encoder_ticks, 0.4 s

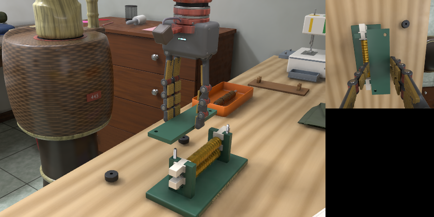R joints 13 37 21 70 0 52 -108, 713 -156 136, -2 0 -100, -100 -9 2, 51. Torso joints 250. Camera 1055 -620 383, -61 70 -38, 75 66 1
2194,2472,2289,2841,2043,2645,824,51,250

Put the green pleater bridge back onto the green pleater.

2182,2540,2257,2760,2045,2683,833,42,250
